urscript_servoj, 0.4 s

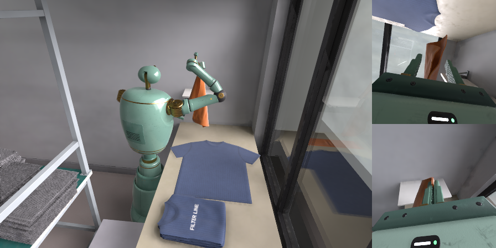R joints 114 56 -39 128 121 -134 -95, 404 -268 1456, 95 5 -31, 15 -93 32, 3. L joints 65 22 -91 126 25 -51 67, 343 -137 1029, 33 -87 -38, 93 36 -1, 59. Torso joints 364. Base. Camera -1191 -948 1877, 79 40 -47, 46 -89 1
servoj([1.9974, 0.9861, -0.6779, 2.2327, 2.1164, -2.3320, -1.6602]) # right
rq_move(249) # right
servoj([1.1400, 0.3774, -1.5938, 2.2018, 0.4305, -0.8924, 1.1732]) # left
rq_move(119) # left
set_torso([0.364])
set_base([0.000, 0.000, 0.0000])

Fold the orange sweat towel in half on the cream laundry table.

servoj([1.9970, 0.9857, -0.6770, 2.2327, 2.1163, -2.3319, -1.6625]) # right
rq_move(255) # right
rq_move(118) # left
